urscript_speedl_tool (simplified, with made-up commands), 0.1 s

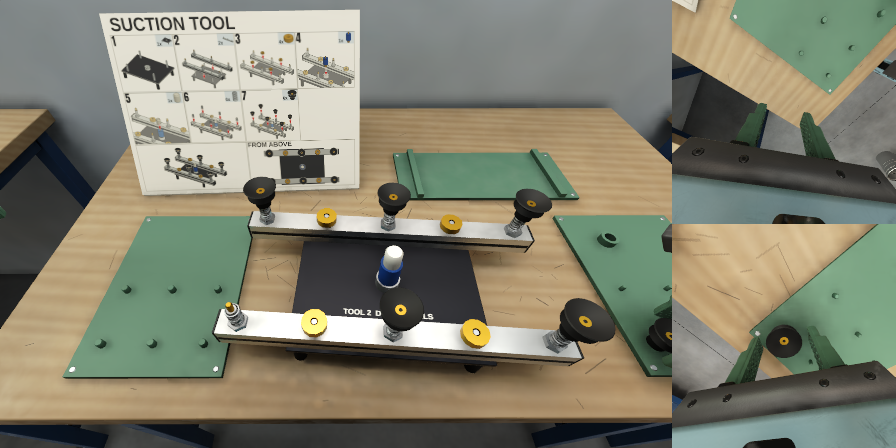R 428 394 148, 0 100 0, 44 0 90, 61. L -389 264 217, 0 100 0, 37 0 -93, 46. Base. Head 0 50. Camera 1281, 0 76 65, 100 0 0

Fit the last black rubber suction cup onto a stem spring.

right: speedl(in_tool([0.000, 0.000, 0.000, 0.00, 0.00, 0.00]), a=5)
right: rq_move(114)
left: speedl(in_tool([0.000, 0.000, 0.000, 0.00, 0.00, 0.00]), a=5)
left: rq_move(148)
set_base([0.000, 0.000, 0.00])
set_head([0.00, 0.00])
